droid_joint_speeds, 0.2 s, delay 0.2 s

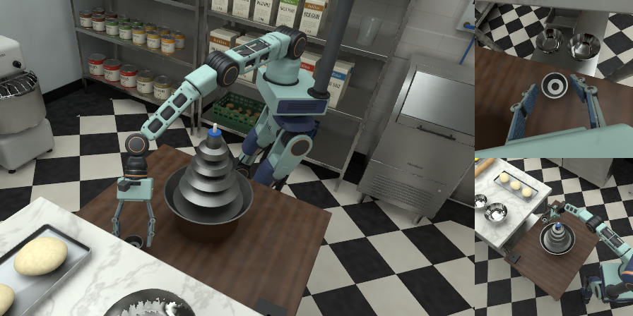R joints -36 89 -8 37 57 40 93, 609 533 49, 8 60 -80, 99 -11 1, 78. Torso joints 417. Base. Camera 537 1191 866, -24 -76 -60, -97 21 12

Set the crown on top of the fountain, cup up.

[0.00, 0.00, 0.00, -0.01, 0.00, 0.01, 0.01, 0.67, 0.000, 0.000, 0.000, 0.00]
